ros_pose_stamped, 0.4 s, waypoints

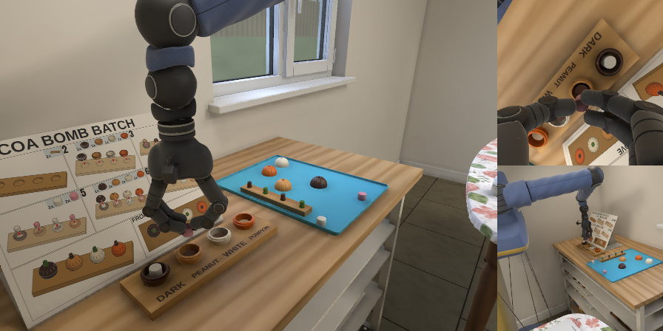R 649 254 89, -1 -1 -100, 64 77 -1, 7, tips 0 -17 159, 15 10 159, -15 16 160. Base. Camera 173 450 415, 76 -54 -37, -58 -81 -1
pose: {position: {x: 0.6489, y: 0.2544, z: 0.0894}, orientation: {x: -0.340, y: -0.940, z: 0.005, w: 0.001}}
gripper: {position: 0.0069}
thumb: {thumb_x: 0.0000, thumb_y: -0.0165, thumb_z: 0.1586}
index: {index_x: 0.0152, index_y: 0.0097, index_z: 0.1594}
middle: {middle_x: -0.0152, middle_y: 0.0161, middle_z: 0.1600}
base: {forward: 0.0000, left: 0.0000, turn_left: 0.000}

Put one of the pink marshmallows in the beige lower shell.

pose: {position: {x: 0.6500, y: 0.2549, z: 0.0805}, orientation: {x: -0.340, y: -0.940, z: 0.000, w: -0.001}}
gripper: {position: 0.0054}
thumb: {thumb_x: 0.0000, thumb_y: -0.0159, thumb_z: 0.1579}
index: {index_x: 0.0152, index_y: 0.0094, index_z: 0.1593}
middle: {middle_x: -0.0152, middle_y: 0.0149, middle_z: 0.1594}
base: {forward: 0.0001, left: 0.0000, turn_left: 0.001}
